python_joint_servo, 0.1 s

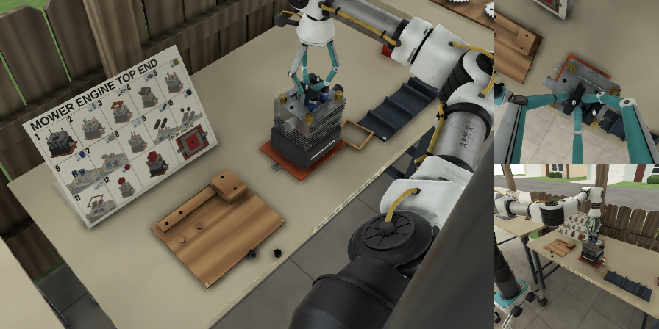R joints 57 85 -49 91 88 -97 102, 444 -655 239, -1 2 -100, -13 -99 -2, 24, tips 0 -22 199, 12 11 198, -13 10 197. Torso joints 401. Base. Camera 8 103 1024, 40 -48 -79, -77 -64 0
arm.servo_j([0.997, 1.485, -0.864, 1.583, 1.541, -1.692, 1.782])
arm.gripper.move(0.024)
arm.move_thumb(0.000, -0.022, 0.199)
arm.move_index(0.012, 0.011, 0.198)
arm.move_middle(-0.013, 0.010, 0.197)
torso.move(0.401)
base.move(0.000, 0.000, 0.000)

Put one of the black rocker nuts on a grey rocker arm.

arm.gripper.move(0.032)
arm.move_thumb(0.000, -0.024, 0.199)
arm.move_index(0.018, 0.012, 0.199)
arm.move_middle(-0.018, 0.011, 0.199)
